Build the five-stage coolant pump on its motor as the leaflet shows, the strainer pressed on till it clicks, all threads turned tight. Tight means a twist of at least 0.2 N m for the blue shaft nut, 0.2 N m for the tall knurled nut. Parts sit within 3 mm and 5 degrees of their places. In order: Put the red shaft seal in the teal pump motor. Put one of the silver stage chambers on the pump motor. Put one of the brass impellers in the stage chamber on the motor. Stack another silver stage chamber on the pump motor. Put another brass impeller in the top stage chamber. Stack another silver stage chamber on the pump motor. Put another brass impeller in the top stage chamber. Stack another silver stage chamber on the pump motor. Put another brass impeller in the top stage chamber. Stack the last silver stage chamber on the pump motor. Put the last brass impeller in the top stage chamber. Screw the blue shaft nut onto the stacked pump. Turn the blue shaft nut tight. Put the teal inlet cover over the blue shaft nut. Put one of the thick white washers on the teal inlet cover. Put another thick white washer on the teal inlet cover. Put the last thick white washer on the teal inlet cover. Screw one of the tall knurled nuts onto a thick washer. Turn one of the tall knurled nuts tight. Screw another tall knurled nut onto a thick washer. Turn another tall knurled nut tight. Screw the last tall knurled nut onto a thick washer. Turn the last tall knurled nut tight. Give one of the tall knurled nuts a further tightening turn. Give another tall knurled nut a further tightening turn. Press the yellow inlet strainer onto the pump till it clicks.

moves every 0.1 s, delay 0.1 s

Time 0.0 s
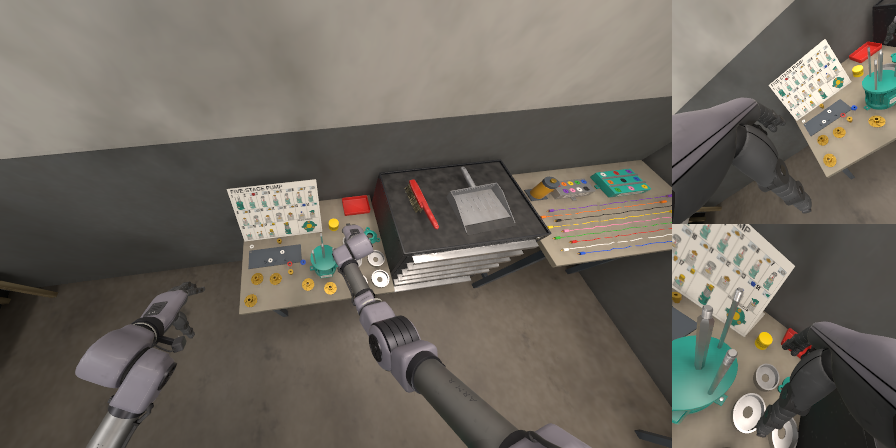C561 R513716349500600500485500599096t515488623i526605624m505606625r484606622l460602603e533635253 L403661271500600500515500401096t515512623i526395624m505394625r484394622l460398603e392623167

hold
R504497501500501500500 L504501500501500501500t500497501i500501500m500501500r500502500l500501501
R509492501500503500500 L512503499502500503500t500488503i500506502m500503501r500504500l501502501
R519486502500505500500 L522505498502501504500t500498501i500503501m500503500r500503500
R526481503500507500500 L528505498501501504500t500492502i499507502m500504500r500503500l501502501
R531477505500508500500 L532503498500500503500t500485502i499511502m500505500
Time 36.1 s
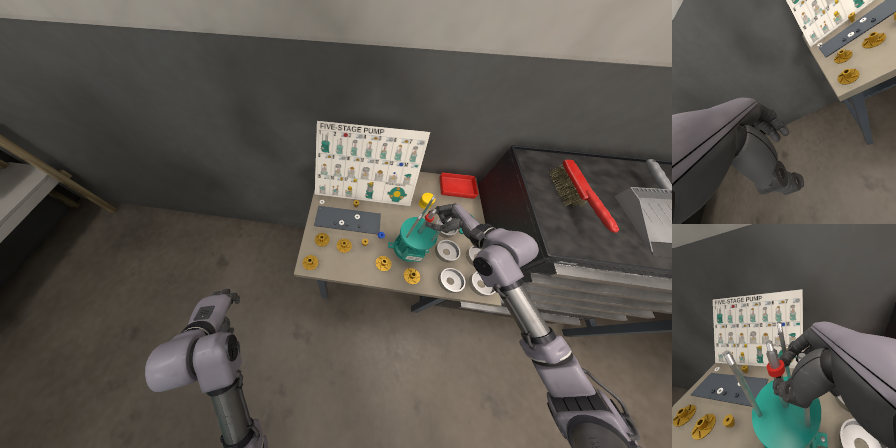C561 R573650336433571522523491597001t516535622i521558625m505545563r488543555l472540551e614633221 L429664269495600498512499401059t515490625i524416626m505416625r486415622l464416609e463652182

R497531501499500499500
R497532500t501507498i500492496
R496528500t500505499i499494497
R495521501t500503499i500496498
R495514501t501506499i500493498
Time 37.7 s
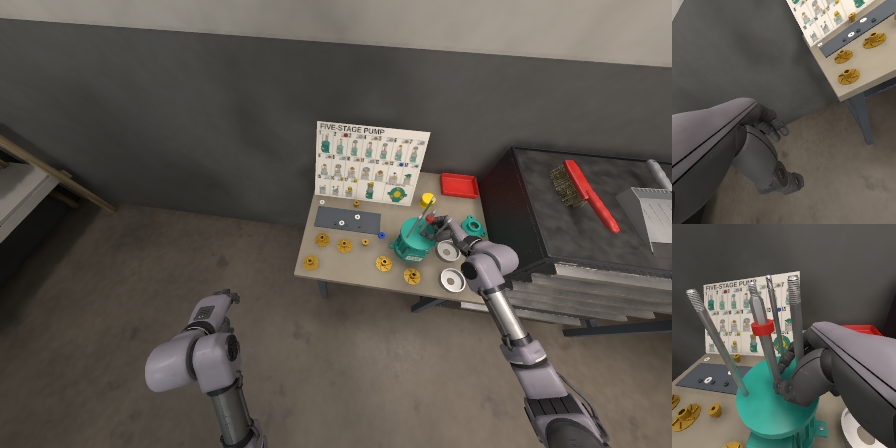C561 R574665335434571524524490596000t515536623i521556624m505545563r488543555l472540551e608639218 L429664269495600498512499401059t515490625i524416626m505416625r486415622l464416609e463652182

hold
R500500500500500500500
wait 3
Rt500507498i499492497
Rt500502499i500497499
Rt500499500i500501500
hold
Rt500499500i500501500
Rt500499500i500501500
Rt500497500i500502500
Rt501493500i501506500m500499503r500499503l500499502
Rt501492501i501507501m500499507r500499505l500499504
Rm500498507r500499505l501498505
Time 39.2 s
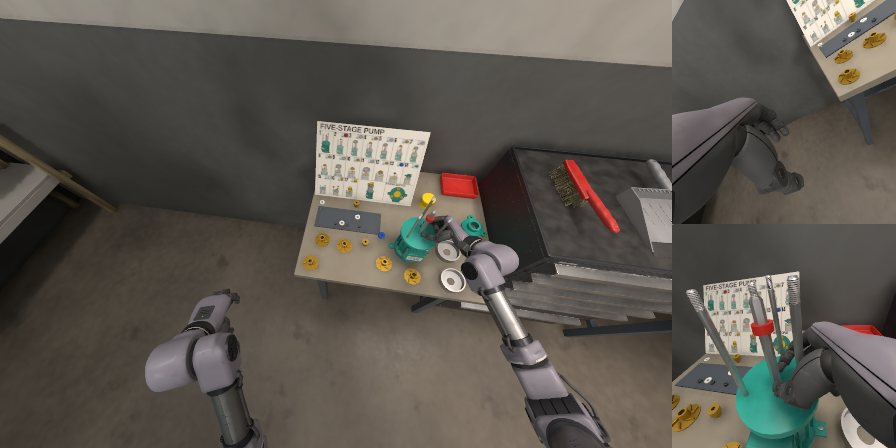C561 R574665335434571524524490597008t515530623i522562624m505544565r488542557l472539552e608638218 L429664269495600498512499401059t515490625i524416626m505416625r486415622l464416609e463652182

R499500500i500503501m500500506r500499505l500499505
R498496501499499500500i500502500m500500505r500499505l500499504
R496489501r500499504
R497480501t500499501i500501500r500499503
R498471500l500500501
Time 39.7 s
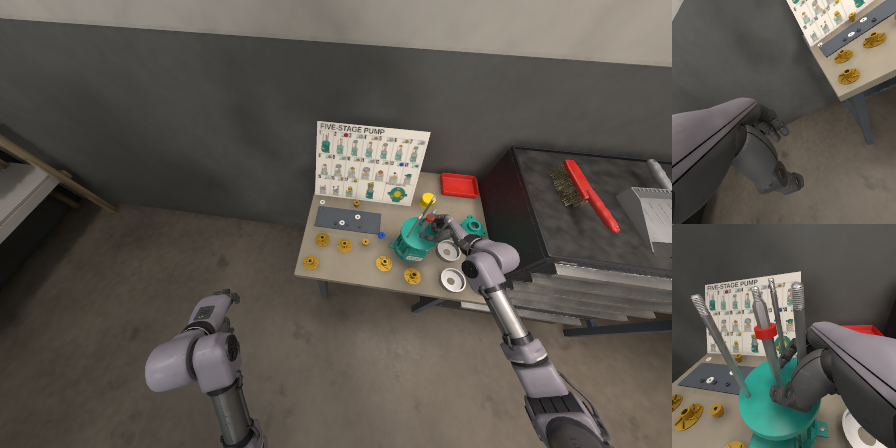C561 R573662336434571523523491597015t515526624i522567625m505543574r489541565l473537559e609638219 L429664269495600498512499401059t515490625i524416626m505416625r486415622l464416609e463652182

R500462501
R500455501
R500453501t500501500
R500456501
R500462501
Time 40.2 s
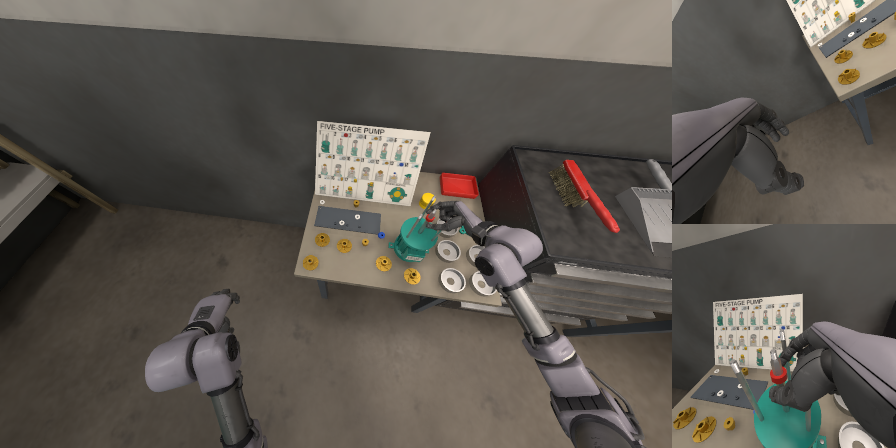C561 R572641336434572523524491597015t515525625i522568625m505543574r489540566l473537559e620627223 L429664269495600498512499401059t515490625i524416626m505416625r486415622l464416609e463652182

R500468500
R500478500
R500485500
R500492500
hold
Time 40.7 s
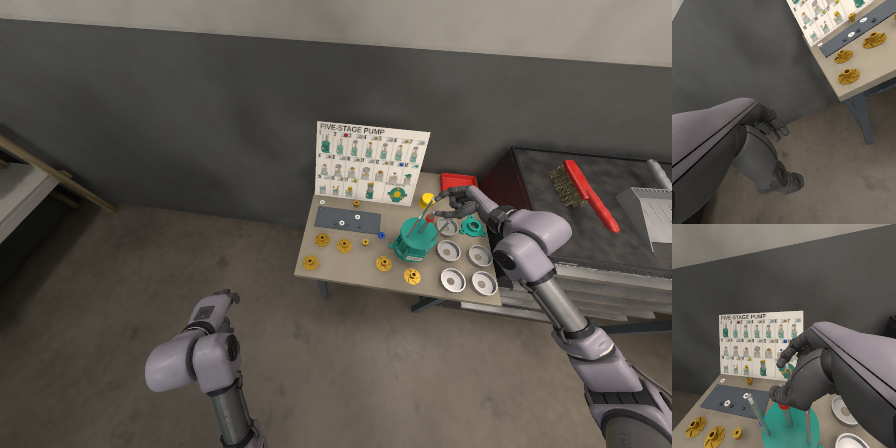C561 R573628336434572523523491597015t515525625i522568625m505543574r489540566l473537560e627620226 L429664269495600498512499401059t515490625i524416626m505416625r486415622l464416609e463652182

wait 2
Rt500499500i500501501m500500501
Rt500492501i501510502m500501510
Rt499479502i502521502m500509530
Rt500469500i503531499m500536546
Rt500472497i502524498m500560538
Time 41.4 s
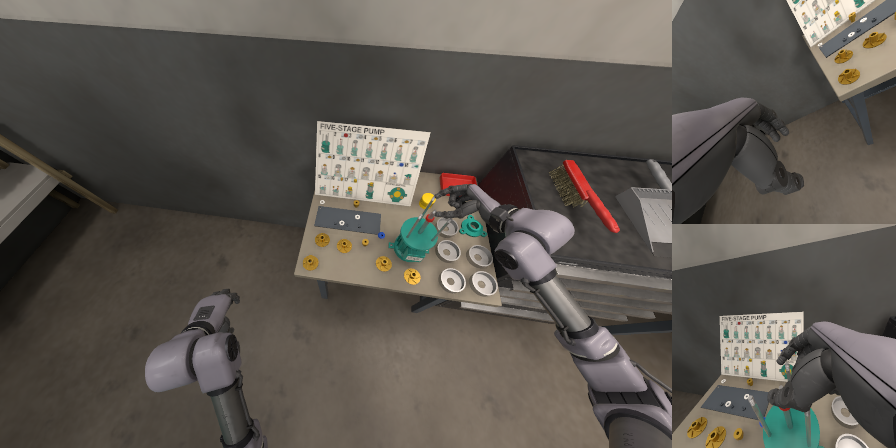C561 R573627336434572522523491597040t515511627i524584628m505547597r489540566l473537560e627620226 L429664269495600498512499401059t515490625i524416626m505416625r486415622l464416609e463652182

Ri502515496m500546517
Rm500528502
Rt500497499
hold
R501500499500500499500t500503501i500499500m500495500
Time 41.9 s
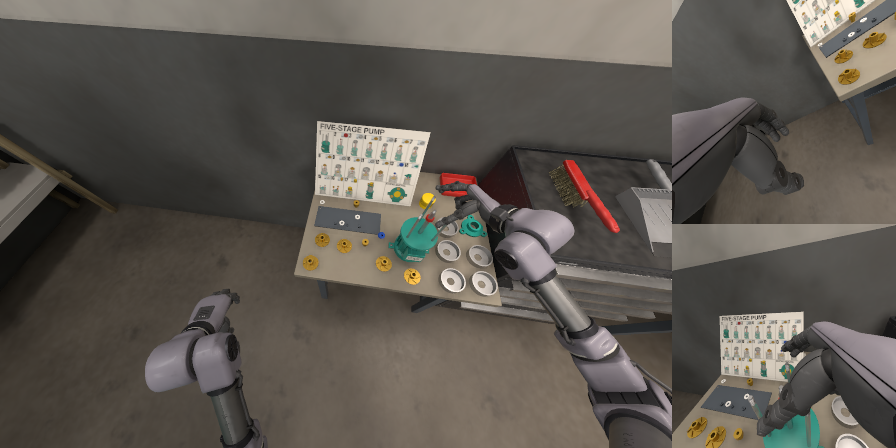C561 R573627336434572522523491597096t515488623i525601626m505606626r489540566l473537560e627620226 L429664269495600498512499401059t515490625i524416626m505416625r486415622l464416609e463652182

R503499497500502497500t500506502i500496500m500490500
R507498496500504494500t500509501i499494499m500489500
R510499494500505491500t500511501i500496499m500489500
R512503493501506490500t500510500i500497498m500490500
R514511492500508489500t500510500i500495499m500489500
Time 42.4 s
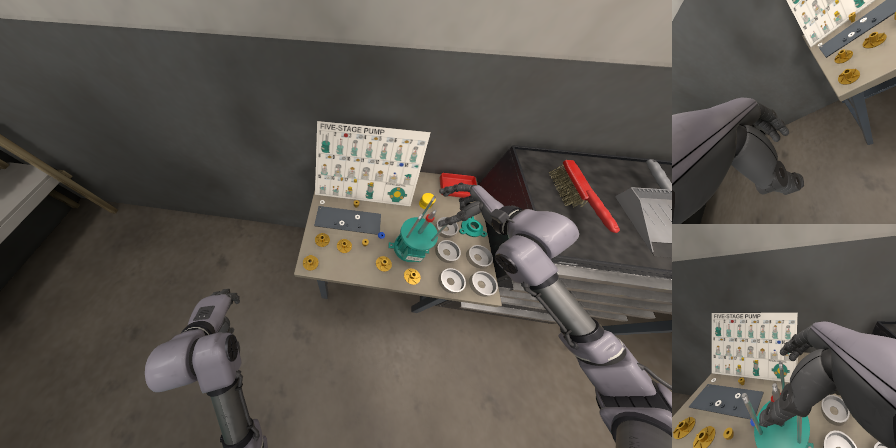C561 R576627334441577525527489596080t515498625i525593626m505593626r489540566l473537560e628618225 L429664269495600498512499401059t515490625i524416626m505416625r486415622l464416609e463652182

R514517491500509488500t500509500i499492500m500489500
R513523491500508488500t500509500i499491500m500489500
R513530491500508488500t500509500i499490500m500490500
R516539491499510486500t500509500i499490500m500490500
R517546491498512485500t500509500i499489500m500489500
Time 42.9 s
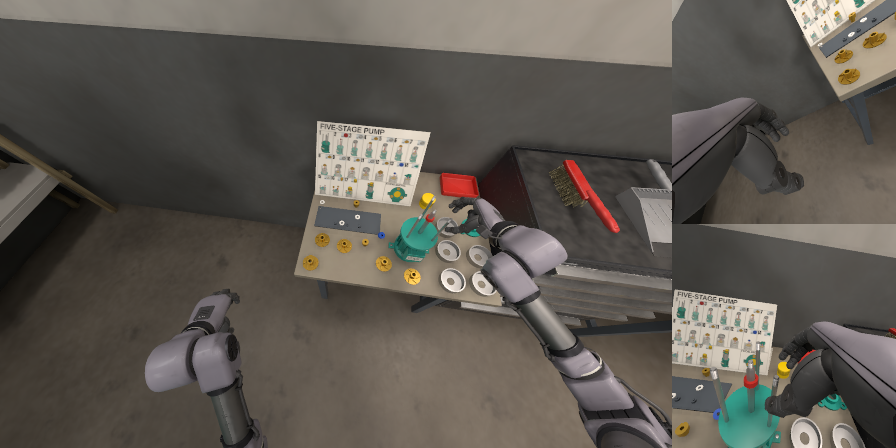C561 R585640330466588534539481590048t515514625i523580626m505574626r489540566l473537560e617632217 L429664269495600498512499401059t515490625i524416626m505416625r486415622l464416609e463652182

R517549490498512485500t500509500i499489500m500494500
R518551490497512485500t500510500i499494500m500496500
R518551490497512485500t500505500i499494500
R517549491497512485500t500502499i500498499
R515545492497511486500t500505498i500495499m500497499r500500499l500500499
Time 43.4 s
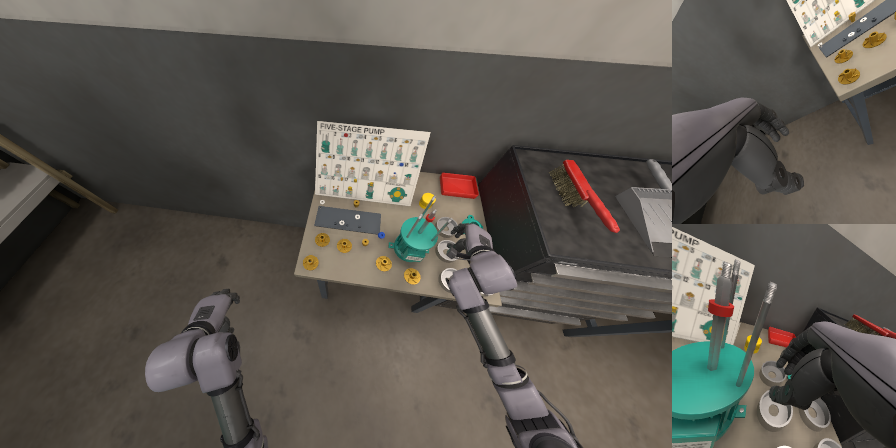C561 R595663325495594534551474582025t515526625i522568626m505565626r489540566l473538560e597645210 L429664269495600498512499401059t515490625i524416626m505416625r486415622l464416609e463652182

R513540493497510488500t500502500i500499500m500500499r500500501l500501500
R511532494498509491500r500500501l500500501
R509524496498507493500m500501500l500500501
R506517497498504495500
R503510499499502497500r500500499
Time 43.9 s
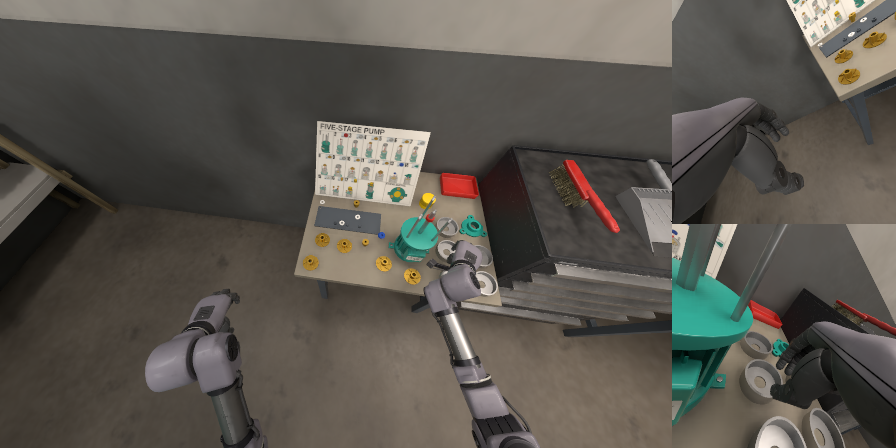C561 R602683321519594527558467574022t515528625i522565625m505565625r489540567l473538560e583651208 L429664269495600498512499401059t515490625i524416626m505416625r486415622l464416609e463652182

hold
hold
hold
hold
hold
R499505502
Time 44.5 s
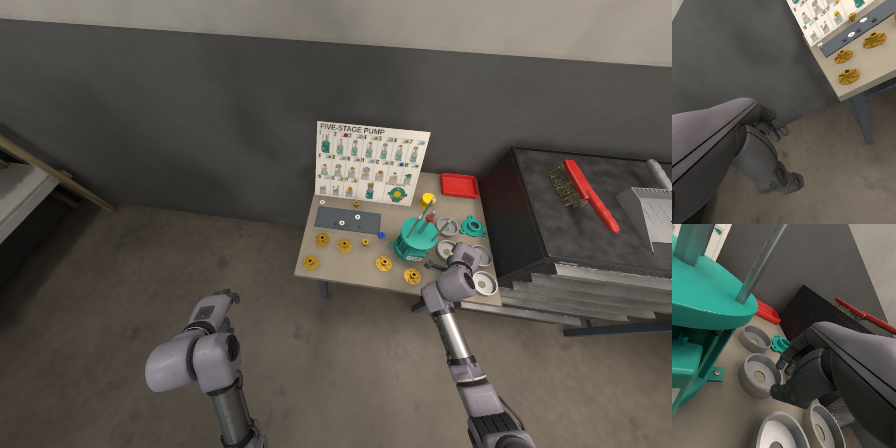C561 R603685321521594527559466573022t515528625i522565625m505565625r489540566l473538560e582651208 L429664269495600498512499401059t515490625i524416626m505416625r486415622l464416609e463652182

R497511504
R495516506
R494519506
R496518504
R498515502t500503500i500498500m500499501
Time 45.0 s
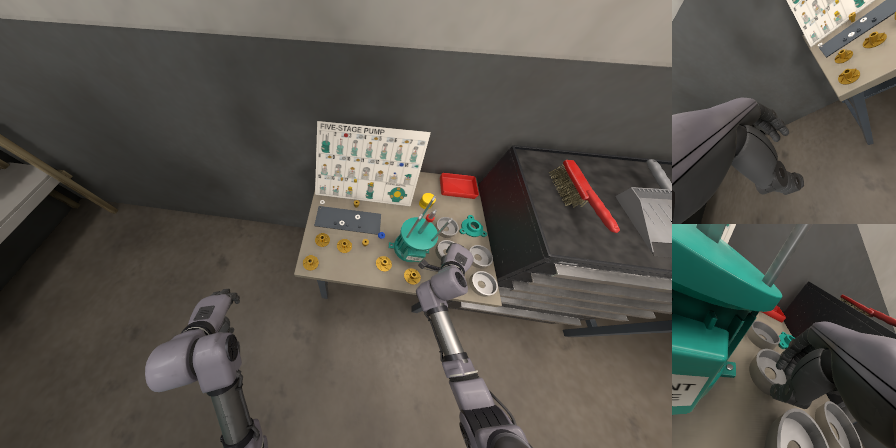C561 R601693323521594526559466573022t515528625i522565625m505565625r489540566l473538560e578652211 L429664269495600498512499401059t515490625i524416626m505416625r486415622l464416609e463652182

R500513500t500506500i499494500m500496501
R501510500t500506500m500495500
Rt500506500i499494500m500494500
Rt500506500i499494500m500494500
Rt500506500i499494500m500494500
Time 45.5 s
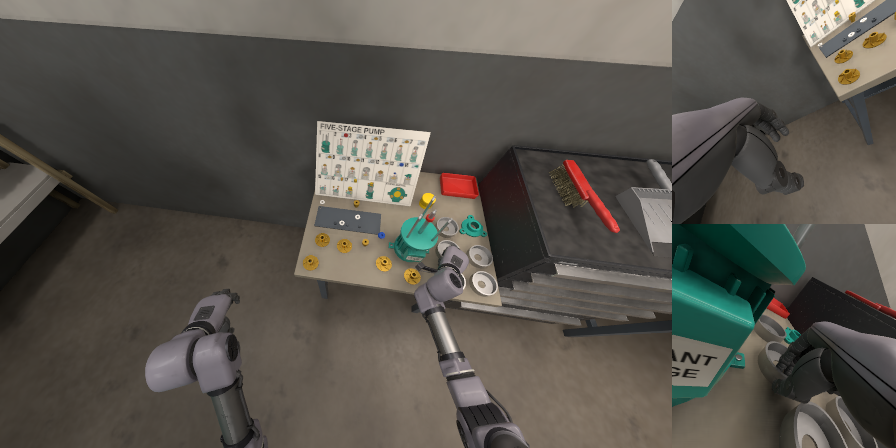C561 R601697323521594527559466573008t515535625i521558626m505559626r489540566l473538560e577652211 L429664269495600498512499401059t515490625i524416626m505416625r486415622l464416609e463652182

R500500500t500501499i499494499m500494499
Rt501508497i500495498m500496498l500500499
Rt503525490i499489495m500490494r500500498l500500498
Rt505538480i499483491m500485490r500500497l500500497
Rt506541477i498480490m500482489r500500497
Ri498479490r500500497l500500498
